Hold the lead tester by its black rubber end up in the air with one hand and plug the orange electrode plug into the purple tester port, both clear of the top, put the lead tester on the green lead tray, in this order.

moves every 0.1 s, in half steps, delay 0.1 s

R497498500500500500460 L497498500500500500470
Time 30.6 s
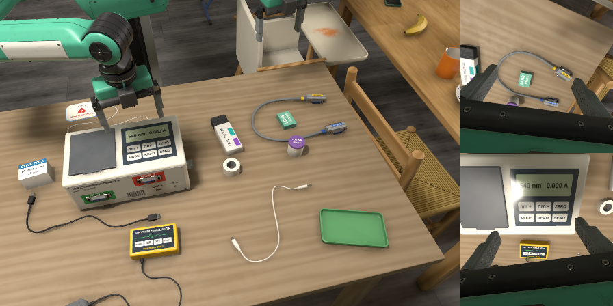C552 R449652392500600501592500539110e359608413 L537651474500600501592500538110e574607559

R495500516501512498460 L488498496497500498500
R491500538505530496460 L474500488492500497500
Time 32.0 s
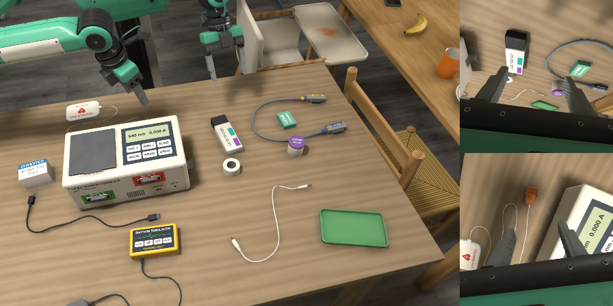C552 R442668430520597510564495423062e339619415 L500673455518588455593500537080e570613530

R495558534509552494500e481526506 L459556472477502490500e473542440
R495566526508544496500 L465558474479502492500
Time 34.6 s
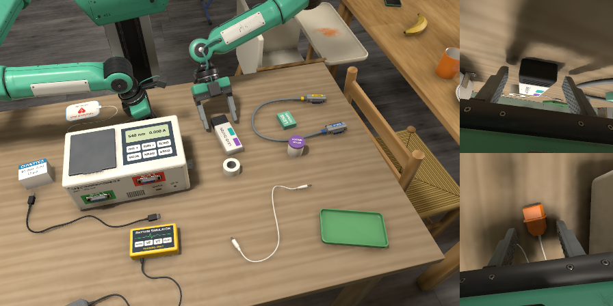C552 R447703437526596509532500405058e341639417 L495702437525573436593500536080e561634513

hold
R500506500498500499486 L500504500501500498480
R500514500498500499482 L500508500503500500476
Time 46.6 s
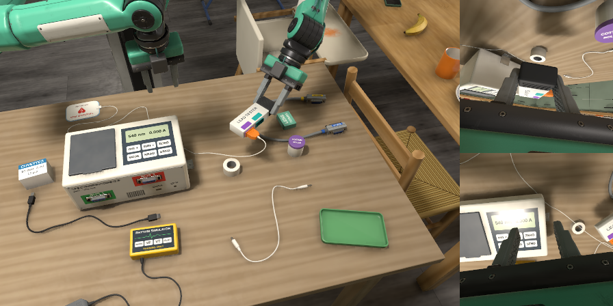C552 R461644413498599512595498530050e370605414 L526675424455573448576500435048e572605540

R394492501e402476504 L531492476500462500500e494482488
R411496498e421492505 L531494476500462500500e496494489
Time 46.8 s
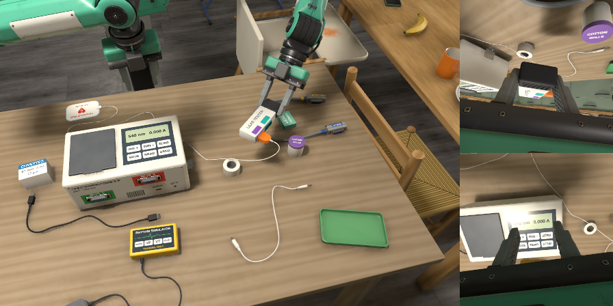C552 R449642413498599512595498530050e358602414 L529674421464573442585500447048e571600539

R431498498 L532494474499460502500e495496484
R462498501 L533496472497460500500e496506482
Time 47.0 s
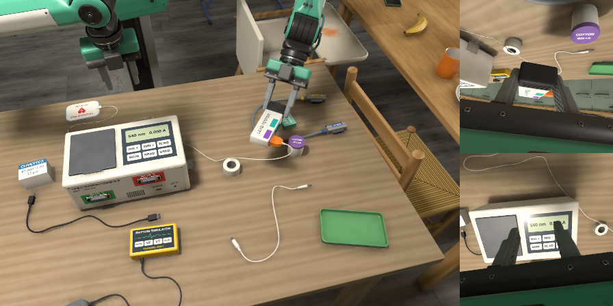C552 R439641413498599512595498530050e349601415 L533673418472573437592500460048e571599538

R486500502 L534500475498460499500e499520482
L535500476500460500500
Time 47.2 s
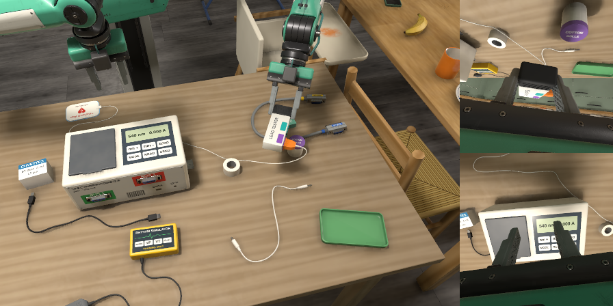C552 R435641413498599512595498530050e344602415 L537673415482573434597500474048e570599536

L535500476499460502500
R497498500 L531500478497460500500
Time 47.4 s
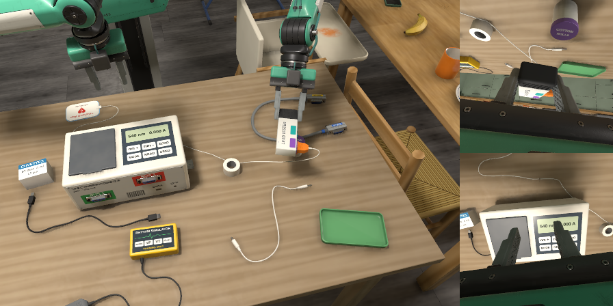C552 R435641413498599512595498530050e344601415 L541674412492573432599500489048e570601534

L530502480500460500500
L531504478500460500500
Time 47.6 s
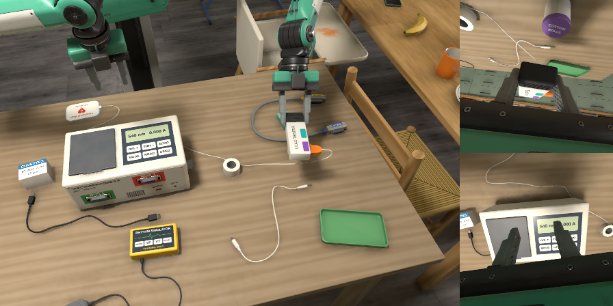C552 R435641413497599513595499530050e344601415 L544674410503572431600500504047e569602532

L531506478498460499500
L532508481498462499500
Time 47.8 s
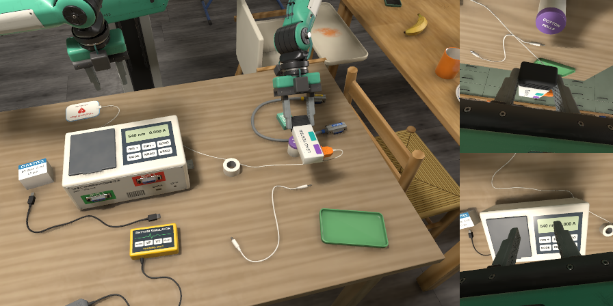C552 R435641413498599513595499530050e344601415 L548675407513573433598500519047e568603528

L532506481500462500500e482506454
L532506481500460500500e479506449
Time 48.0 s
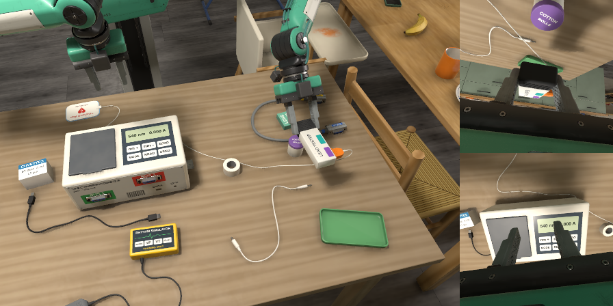C552 R435641413497599513595499530050e344601415 L552676405523573435594500533047e567605525

L529508482498460499500e477510448
L528510483498462499500e476510449
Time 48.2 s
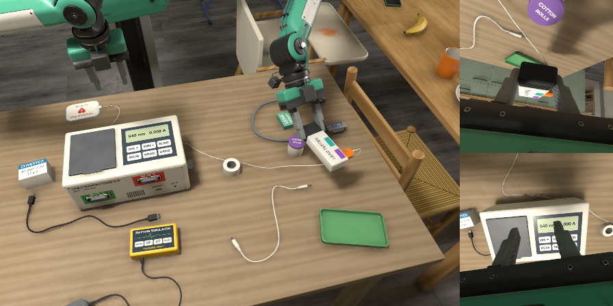C552 R435641413497599513595499530050e344601415 L556677402532573440588500547047e565605520

L528510483500462500500
L529510484500462500500
